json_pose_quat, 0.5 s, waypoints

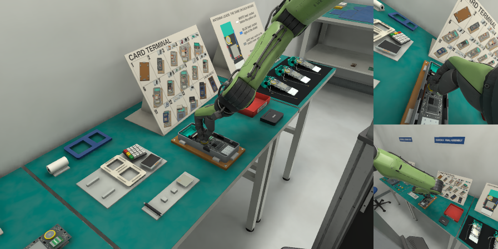R 201 -472 870, 0 0 -100, 6 -100 0, 0, tips 15 41 124, 24 50 125, 6 50 125, -10 40 66. Base. Camera 713 89 1443, -51 -65 -57, -79 61 0
{"arm": {"position": [0.201, -0.472, 0.870], "rotation": [0.000, 1.000, 0.031, 0.000], "gripper": 0.000, "thumb": [0.015, 0.041, 0.124], "index": [0.024, 0.050, 0.125], "middle": [0.006, 0.050, 0.125], "ring": [-0.010, 0.040, 0.066]}, "base": [0.000, 0.000, 0.000]}

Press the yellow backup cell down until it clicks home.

{"arm": {"position": [0.202, -0.472, 0.867], "thumb": [0.016, 0.052, 0.120], "index": [0.022, 0.045, 0.123], "middle": [0.006, 0.046, 0.122], "ring": [-0.010, 0.040, 0.060]}}
